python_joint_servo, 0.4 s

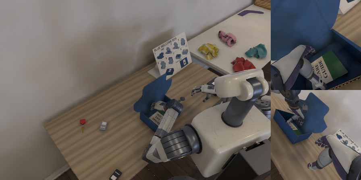R joints 67 80 -97 119 84 -9 -15, 469 -245 133, 24 24 -94, 66 67 34, 80, tips 15 0 124, 22 94 126, 4 94 126, -13 95 121, -27 92 108. L joints 20 6 -47 105 -19 -96 62, 501 34 55, 7 2 -100, -94 -34 -7, 96, tips 16 28 114, 21 -101 125, 4 -105 125, -12 -104 121, -27 -96 106. Torso joints 730. Base. Camera -231 522 1169, 65 -26 -72, -37 -93 1
right.servo_j([1.161, 1.401, -1.697, 2.073, 1.468, -0.155, -0.259])
right.gripper.move(0.080)
right.move_thumb(0.015, 0.000, 0.124)
right.move_index(0.022, 0.094, 0.126)
right.move_middle(0.004, 0.094, 0.126)
right.move_ring(-0.013, 0.095, 0.121)
right.move_little(-0.027, 0.092, 0.108)
left.servo_j([0.342, 0.103, -0.824, 1.829, -0.334, -1.681, 1.082])
left.gripper.move(0.096)
left.move_thumb(0.016, 0.028, 0.114)
left.move_index(0.021, -0.101, 0.125)
left.move_middle(0.004, -0.105, 0.125)
left.move_ring(-0.012, -0.104, 0.121)
left.move_little(-0.027, -0.096, 0.106)
torso.move(0.730)
base.move(0.000, 0.000, 0.000)

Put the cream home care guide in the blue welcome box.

right.servo_j([1.160, 1.400, -1.695, 2.076, 1.442, -0.157, -0.233])
right.gripper.move(0.079)
right.move_thumb(0.016, 0.000, 0.124)
right.move_little(-0.028, 0.095, 0.107)
left.servo_j([0.345, 0.163, -0.758, 2.073, -0.302, -1.886, 1.000])
left.move_thumb(0.015, 0.024, 0.115)
left.move_index(0.021, -0.112, 0.121)
left.move_middle(0.004, -0.113, 0.122)
left.move_ring(-0.013, -0.114, 0.118)
left.move_little(-0.028, -0.111, 0.097)
